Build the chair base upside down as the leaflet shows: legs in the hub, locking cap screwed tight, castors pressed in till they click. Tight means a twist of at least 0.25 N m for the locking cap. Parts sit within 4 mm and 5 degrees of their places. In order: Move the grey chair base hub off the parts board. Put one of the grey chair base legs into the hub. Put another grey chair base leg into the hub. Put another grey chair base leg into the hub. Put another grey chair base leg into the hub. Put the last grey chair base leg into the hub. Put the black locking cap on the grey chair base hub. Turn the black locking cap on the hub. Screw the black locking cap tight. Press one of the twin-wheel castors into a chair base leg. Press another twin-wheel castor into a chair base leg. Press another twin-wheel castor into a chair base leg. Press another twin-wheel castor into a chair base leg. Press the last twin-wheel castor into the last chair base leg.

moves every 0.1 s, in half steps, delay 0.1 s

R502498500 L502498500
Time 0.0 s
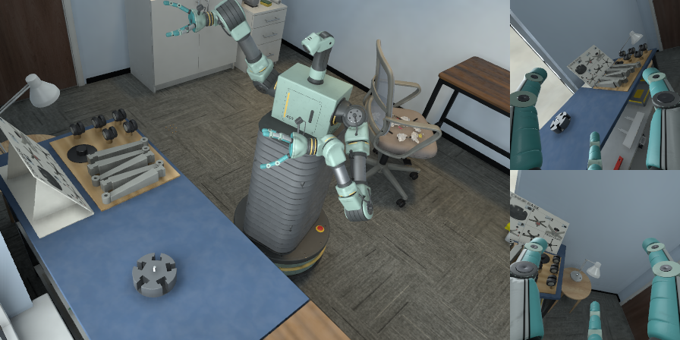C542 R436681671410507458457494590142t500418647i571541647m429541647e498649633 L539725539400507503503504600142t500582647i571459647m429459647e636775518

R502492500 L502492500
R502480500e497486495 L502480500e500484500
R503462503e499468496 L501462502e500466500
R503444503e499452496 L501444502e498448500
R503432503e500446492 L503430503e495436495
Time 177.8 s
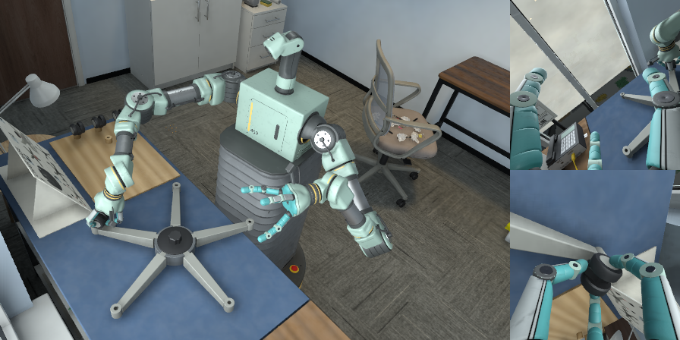C542 R406774479465594506408465519040t500480645i528516645m473516646e428701543 L528701436408507460461504592142t500582647i571459647m429459647e629747458

R497532505
R497534505t500522488i469481483m533481482
R496538507
R495500503500500498500
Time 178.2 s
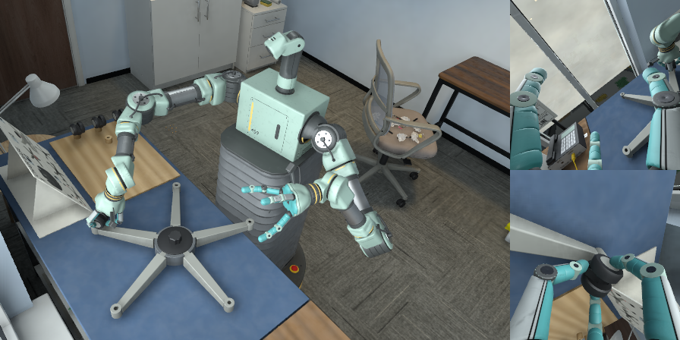C542 R406775479465593506409464519039t500482644i527516645m472516645e429702543 L528701436408507460461504592142t500582647i571459647m429459647e629747457

R493494504
hold
hold
hold
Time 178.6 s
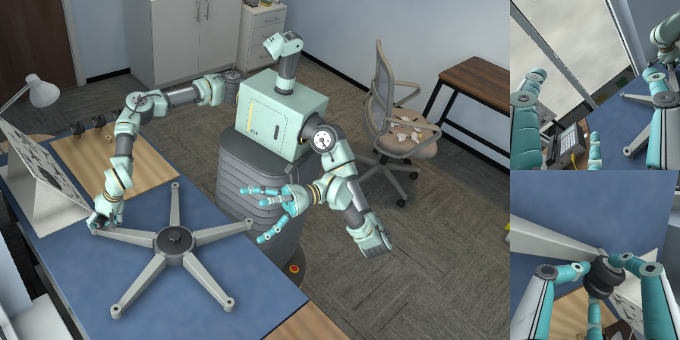C542 R406775478466594506408465518036t500484643i528513645m472514645e428702543 L527701435409508460461504592142t500582647i571459647m429459647e629747457

hold
R496490509500500498500
R496488507
R496486507
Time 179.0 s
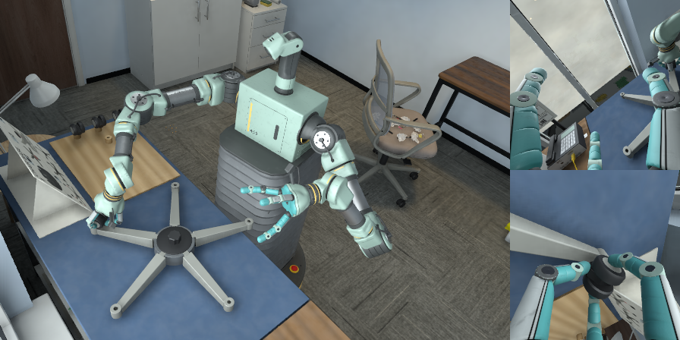C542 R406775479467594506408466519036t500484643i528513645m472513645e428702543 L528701436408508460461504592142t500582647i571459647m429459647e629747458

hold
R497488505
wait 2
R501496504500500500500
hold
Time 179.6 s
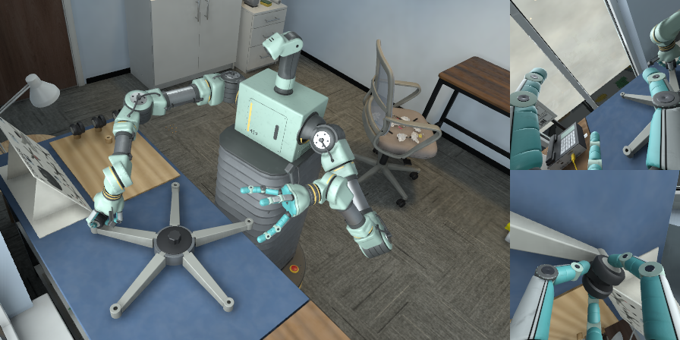C542 R406775479468594507407467519036t500484643i528513645m472513645e428701544 L528701436408508460461504592142t500582647i571459647m429459647e629747458

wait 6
Rt500518489i470486485m532485483
R501496502t500509496i485493495m516492494
Rt500499500i500500501m500500501
Rt500498500i501500500m499501500
Rt500497500i502501500m498501500
Rt500497500i502502499m498502499
Rt500485502i507506500m493505500
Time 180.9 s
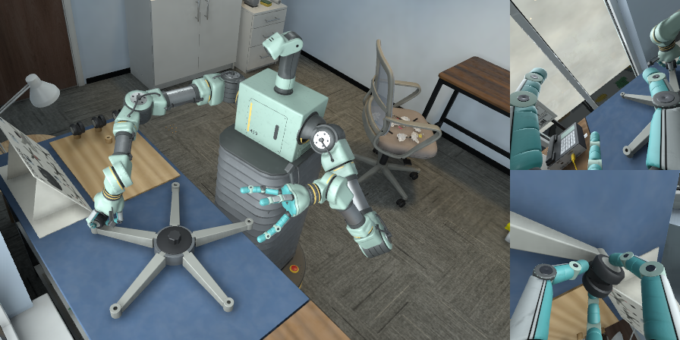C542 R406775479467594507407467518041t500481644i530514646m470514646e428701544 L528701436408508460461504592142t500582647i571459647m429459647e629747458

Rt500481502i510508500m490508500
Rt500483502i507506501m493506500
Rt500490501i502503501m499503500
Ri498500501
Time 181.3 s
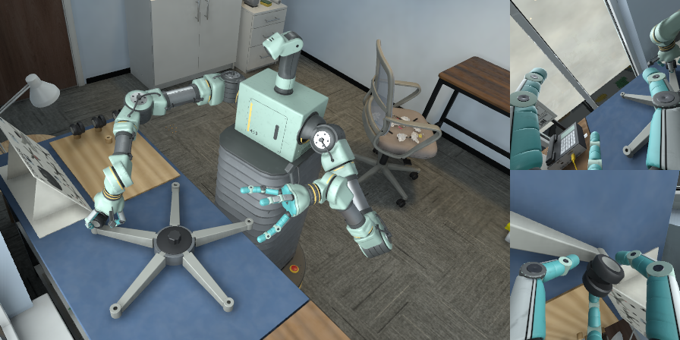C542 R406775479467594507408467518066t500463646i538521646m462520646e428701544 L528701436408508460461504592142t500582647i571459647m429459647e629747458

R499496504
R497492503500500502500t500499500
R499482504t500499500
R503470503
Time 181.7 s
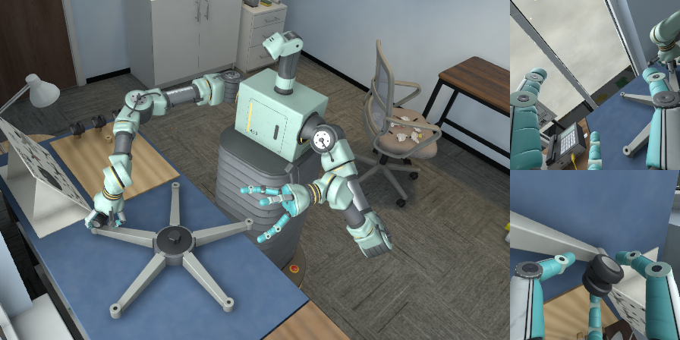C542 R406774479467594507408466518068t500459646i536521647m463521646e428701544 L528701436408508460461504592142t500582647i571459647m429459647e629747458

R510456500
R513442499
R512436501
R510440500
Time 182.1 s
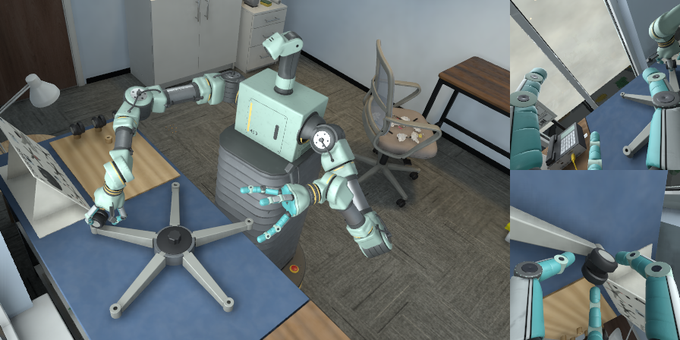C542 R407768479467594507408466518068t500458646i536521647m463521646e428698544 L528701436408508460461504592142t500582647i571459647m429459647e629747458

R505454503
hold
hold
hold
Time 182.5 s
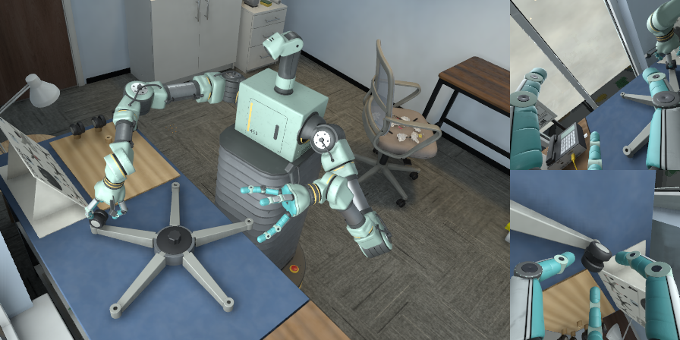C542 R408761479467594506408466519068t500458646i536521647m463521646e428693544 L528701436408508460461504592142t500582647i571459647m429459647e629747458

hold
R490496524496504499500
R477494552492506500500
R458494591488512499500
R442492622484514500500
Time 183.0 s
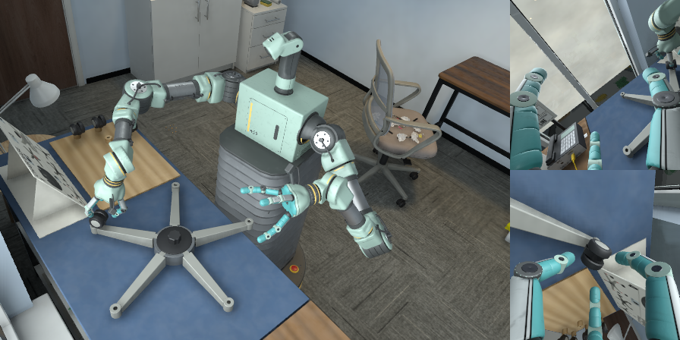C542 R407761481467594506408466520068t500458646i536521647m463521646e426692547 L528701435408508460461504592142t500582647i571459647m429459647e629747458

R430492646480518499500
R425490661476520498500
R423490667476522498500
R423490667476522498500
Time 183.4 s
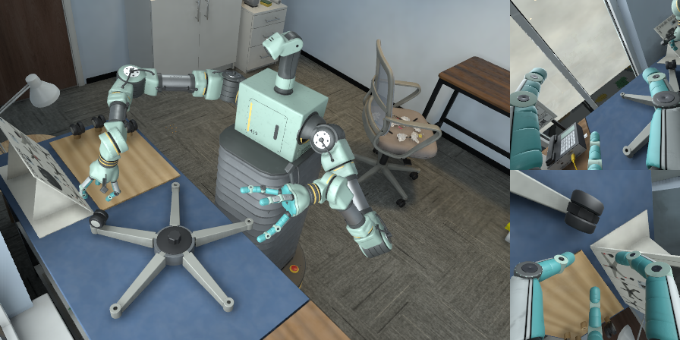C542 R397760501467594499410469531068t500458646i536521647m463521646e417691571 L528701436408508460461504592142t500582647i571459647m429459647e629747458

R423490667480522499500
R421490666484522498500
R421490666490522498500
R421490666499524498500
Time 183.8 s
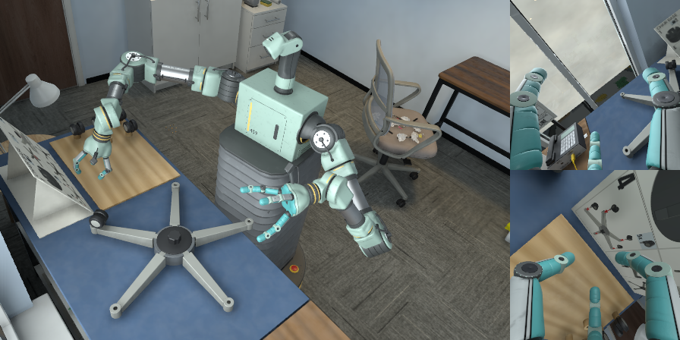C542 R385759526467594492414474545068t500458646i536521647m463521646e414694600 L528701436408508460461504592142t500582647i571459647m429459647e629747458

R422490664506526499500
R422490664513528499500
R422490662519528498500
R422490662523528497500
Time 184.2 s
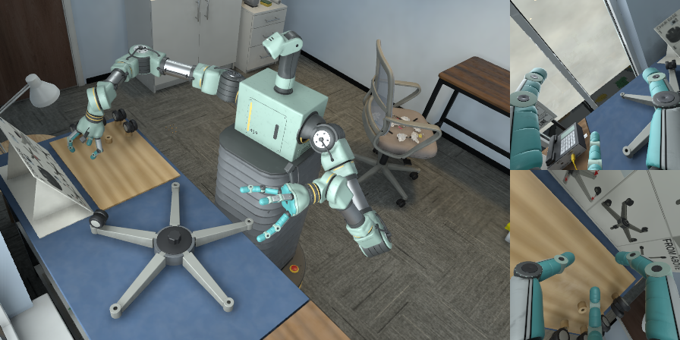C542 R372758551467594497421475556068t500458646i536521647m463521646e417697619 L527701436408508460461504592142t500582647i571459647m429459647e629747458

R422490662526530496500
R422490662526530496500
R426490657526528496500
R430496646525526498500e500496498
